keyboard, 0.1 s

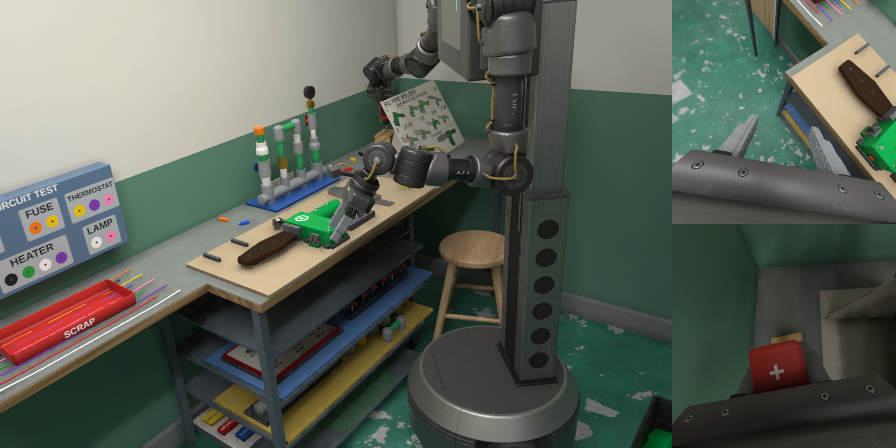R 164 618 2528, 22 86 46, 90 0 -43, 42. L -53 612 1319, -57 82 -2, -5 0 100, 70. Base. Camera 797, -3 41 91, 100 8 0

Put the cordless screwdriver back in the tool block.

R> f1 x10
